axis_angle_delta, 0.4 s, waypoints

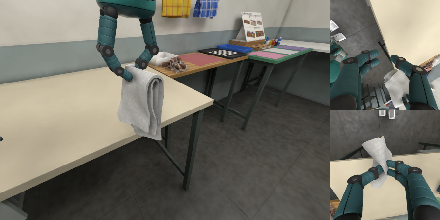R 426 -139 977, 0 11 -99, 0 99 11, 4, tips 0 -11 143, 12 10 144, -12 11 145. L 425 96 905, 27 -40 -88, 85 -33 41, 25, tips 0 22 146, 12 -21 147, -12 -20 147. Base. Head -34 34. Camera 182 -50 1061, 68 -47 -57, -57 -82 0

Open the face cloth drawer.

right position: -0.1 0.0 0.0; rotation: -0.66 -0.32 -0.68 0.1; gripper: 0.0; thumb: 0.0 2.3 -1.3; index: 0.0 -1.6 -0.8; middle: 0.0 -1.9 -0.8
left position: -0.1 0.0 0.0; gripper: 2.5; thumb: 0.0 -0.1 0.0; index: 0.0 0.0 0.0; middle: 0.0 0.0 0.0
base: -3.7 6.9 -0.1
